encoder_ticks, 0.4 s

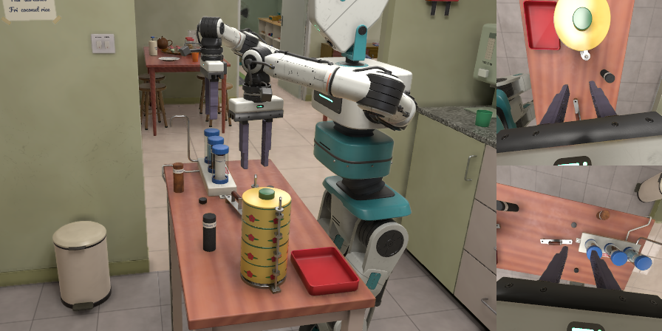R joints 112 17 -88 73 108 -104 58, 500 -78 296, 0 0 -100, 0 -100 0, 50. L joints 118 49 -102 97 109 -98 -36, 457 259 252, -1 1 -100, 99 12 0, 45. Torso joints 392. Base. Camera 800 1360 682, -27 -90 -36, -96 27 3
3319,2245,1043,2879,3274,870,2709,50,3394,2608,886,3155,3292,937,1639,45,392,0,0,2048

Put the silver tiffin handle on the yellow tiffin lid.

3319,2245,1043,2878,3275,870,2708,50,3336,2499,874,3201,3275,1042,1783,45,392,0,0,2048
